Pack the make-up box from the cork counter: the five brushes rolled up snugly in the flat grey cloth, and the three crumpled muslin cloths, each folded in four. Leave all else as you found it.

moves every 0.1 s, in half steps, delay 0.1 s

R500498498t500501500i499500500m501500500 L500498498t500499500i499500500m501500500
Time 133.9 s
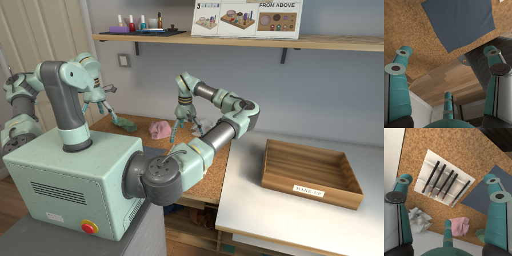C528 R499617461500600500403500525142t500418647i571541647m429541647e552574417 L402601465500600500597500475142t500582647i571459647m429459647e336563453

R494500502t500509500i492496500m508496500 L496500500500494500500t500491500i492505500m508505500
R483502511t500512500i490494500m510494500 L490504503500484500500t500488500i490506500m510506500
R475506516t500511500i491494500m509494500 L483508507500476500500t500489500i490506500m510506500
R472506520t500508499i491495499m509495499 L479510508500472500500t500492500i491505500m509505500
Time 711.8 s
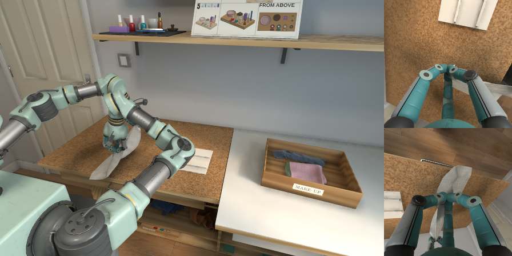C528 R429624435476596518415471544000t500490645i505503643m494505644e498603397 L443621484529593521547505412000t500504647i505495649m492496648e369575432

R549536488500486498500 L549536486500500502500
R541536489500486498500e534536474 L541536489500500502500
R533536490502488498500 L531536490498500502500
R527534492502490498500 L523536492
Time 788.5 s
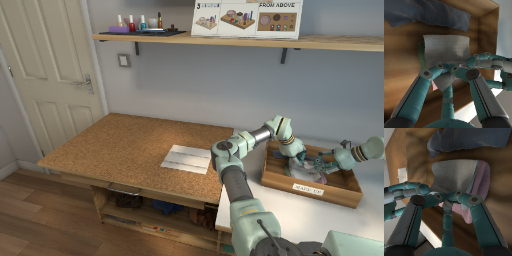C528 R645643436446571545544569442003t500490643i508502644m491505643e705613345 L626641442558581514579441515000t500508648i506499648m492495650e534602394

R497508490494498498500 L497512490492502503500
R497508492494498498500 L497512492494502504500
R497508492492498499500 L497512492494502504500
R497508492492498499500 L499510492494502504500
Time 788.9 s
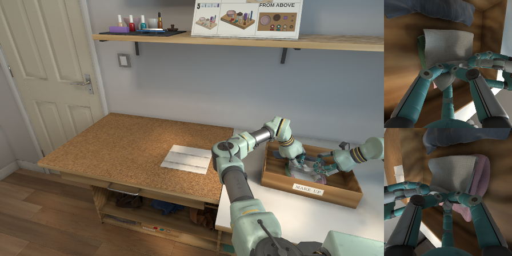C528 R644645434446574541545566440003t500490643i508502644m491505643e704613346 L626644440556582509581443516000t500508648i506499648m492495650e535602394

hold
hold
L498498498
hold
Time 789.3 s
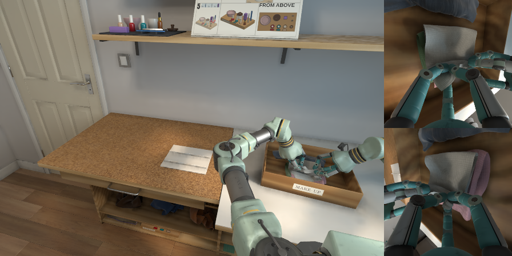C528 R644647433446575538546564439003t500490643i508502644m491505643e703612346 L626645439555583506582445517000t500508648i506499648m492495650e536602394

hold
Rt500502499i493499496m506497497 Lt500489493i485506490m519512487
Rt500494501i502504500m498502500 Lt500500497i497499495m506504493
Rt500486503i512509503m489507503 Lt500513499i511492498m492496496
Rt500484503i515511503m486509503 Lt500514499i515488499m487493497
Rm488507503 Lt500516501i516488501m485492499
Lt500508500i509494501m490495500
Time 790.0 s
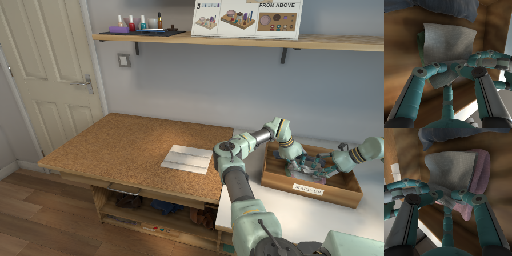C528 R644647433446575538546564439025t500478646i517509646m483510645e703612346 L626646439555583506582445517016t500518646i513493645m487492646e536602394

Li503498501m496498500
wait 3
R498498496 L498496496
hold
hold
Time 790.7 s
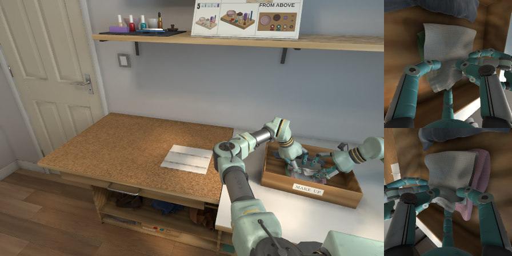C528 R644647433446575538546564439038t500473646i524514647m477514647e703612346 L626645439555583506582445517035t500526646i522487647m478487646e536602394

L498498496
R500498496
L498498494
R498498494
hold
R498494494t500499500i501500500 L498494496i501500500
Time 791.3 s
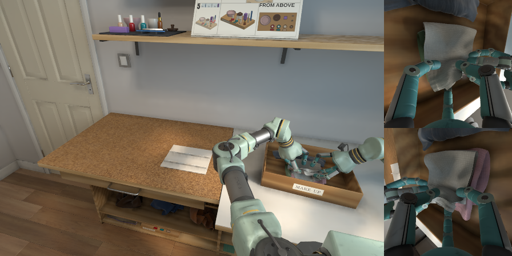C528 R644647433446575538546564438038t500473646i524514647m477514647e704612346 L625645439555583506582445517035t500526646i522487647m478487646e536602394

R498490496 L498492494
R498484496 L498484494
R498476496 L498476494
R498470494 L498468494
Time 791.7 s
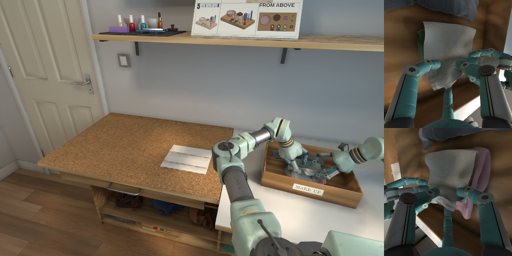C528 R644645432446575538546564439039t500472646i524514647m477514647e704611346 L625644438555583506582445517035t500526646i523487647m478487646e535601394

R498464494e493490508 L498464494
R498460494t500498500i502501500m497501500 L498460496t500502501i502499500m498499501
R500456496 L498458498
R502450496t500498500i501501500m498501500 L496452498t500502500m498499500
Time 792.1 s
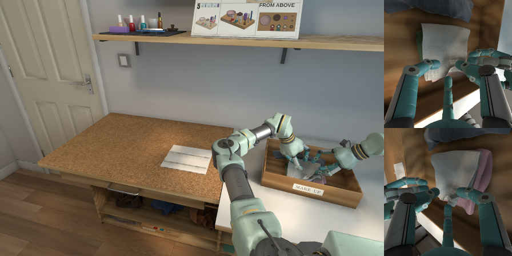C528 R643641432446575538546564438040t500472646i525514647m476514647e704610346 L625639438555583506582445517036t500526646i523487647m478487646e535599394

R504444494 L496444498
R506436494 L494436500
R508430495 L492428499
R508422495 L490424501
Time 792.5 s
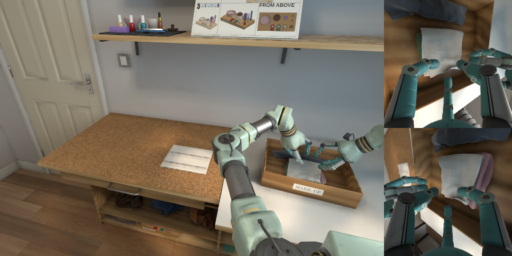C528 R644632431446575538546564438044t500470646i526515647m474515647e704604346 L624630438555583506582445517040t500528646i524486647m476486646e535594394

R509418493 L488418501
R508430495 L490430501
R506456496 L492456499
L496482498
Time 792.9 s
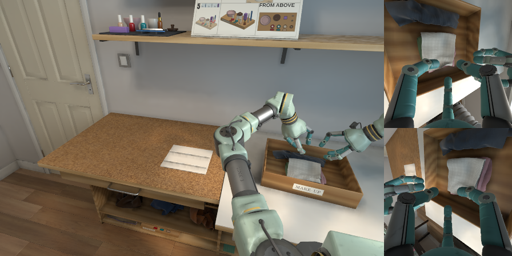C528 R646617431446575538546564439044t500470646i526515647m474515647e704595347 L622616439555583506582445517040t500528646i524486647m476486646e536585393

hold
R498498498 L500498498
hold
R501492490t500492500i507504500m493505500 L494494494t500509500i507496500m493495500
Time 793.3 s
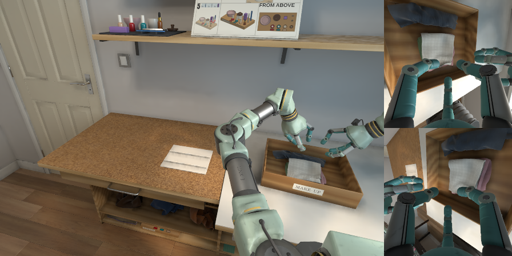C528 R646617431446575538546564438044t500470646i526515647m474515647e704595347 L622615439555583506582445517040t500528646i524486647m476486646e536584392

R505486480t500484500i514508500m487508500 L485488491t500517500i515491500m485491500
R510478473m488507500 L475482486t500516500
R510476469t500492500 L471480484t500509500
R512476467i503502500 L469480484
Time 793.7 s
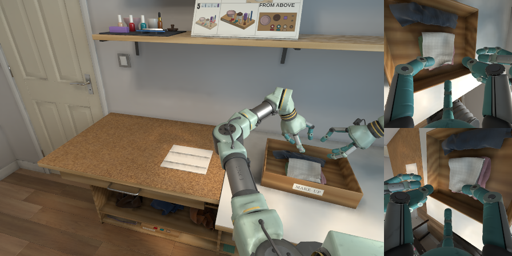C528 R647615429446575538546564439069t500457647i536521647m464521647e706594345 L620614438555583506582445517067t500542647i536479647m464479647e534584392

R511478467 L471480484
R510478469 L471480484
R508478469 L473482482
R510478469 L471482482
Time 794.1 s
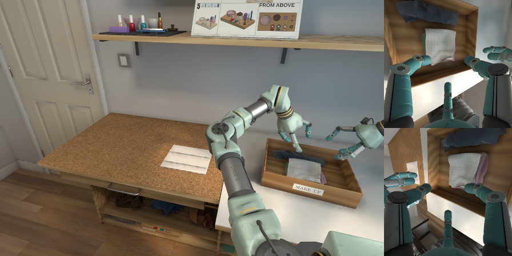C528 R649611424446575538546564439075t500454647i539523647m461522647e710593342 L615611436555583506582445517074t500545647i539477647m461477646e529582391

R509480467 L471484480
R509482467t500492500i507504500m492504500 L471484480t500508500i507496500m493496500
R509484467t500484500i515508500m485509500 L473486480t500517500i514492500m485492500
R508486469t500480500i520512500m479512500 L473486482t500521500i520488500m479488500
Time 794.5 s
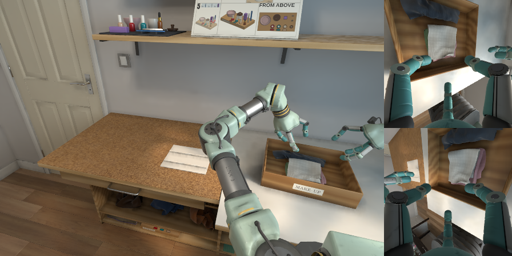C528 R651608418446575538546564439083t500450647i543525647m457524647e714591337 L610608432555583506582445517083t500550647i543475647m458475647e522581389

R508486469t500482500i518510499m483510499 L475486480t500518500i518490500m482490500
R506486468t500487500 L473486480t500513500
R507486466t500492500 L474486478i505497499
R507486466i502501500m498501500 L474488478
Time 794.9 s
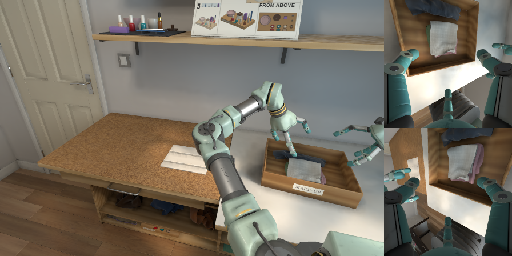C528 R652606413446575538546564439126t500429647i562535647m439535647e716591335 L606607430555583506582445517126t500571647i562465647m438464647e519581388

R505488466t500500499 L476488478
R507488466 L476488478t500499500
R505488466t500501500 L476488478
R505488466 L476488478
